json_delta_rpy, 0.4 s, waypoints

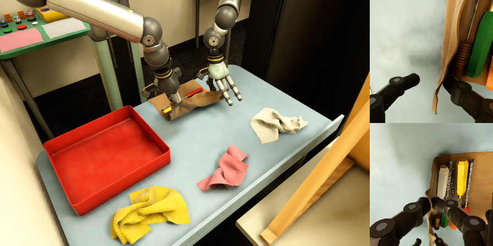R 497 -50 110, -5 25 -97, -100 -1 5, 0, tips 0 -9 146, 23 84 143, 0 6 148, -23 78 145. L 518 154 59, 20 0 -98, -98 3 -20, 28, tips 0 23 145, 23 -100 131, 0 -22 146, -23 -103 129. Base. Camera 1103 -440 714, -58 41 -70, 60 80 -2

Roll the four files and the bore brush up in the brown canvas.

{"right": {"position": {"x": 0.0, "y": 0.0, "z": 0.1}, "thumb": {"thumb_x": 0.0, "thumb_y": 16.7, "thumb_z": -7.8}, "index": {"index_x": 0.0, "index_y": 5.3, "index_z": -3.7}, "middle": {"middle_x": 0.0, "middle_y": -26.5, "middle_z": -14.8}, "ring": {"ring_x": 0.0, "ring_y": 0.1, "ring_z": -0.4}}, "left": {"position": {"x": -3.8, "y": 6.2, "z": 8.5}, "rotation": {"roll": 0.1, "pitch": 3.4, "yaw": 0.0}, "grip": 0.13, "thumb": {"thumb_x": 0.0, "thumb_y": -5.0, "thumb_z": 0.0}, "index": {"index_x": 0.0, "index_y": -2.4, "index_z": -2.4}, "middle": {"middle_x": 0.0, "middle_y": 5.6, "middle_z": -0.3}, "ring": {"ring_x": 0.0, "ring_y": 0.8, "ring_z": -0.2}}, "base": {"forward": -0.2, "left": 0.0, "turn_left": 0.0}}
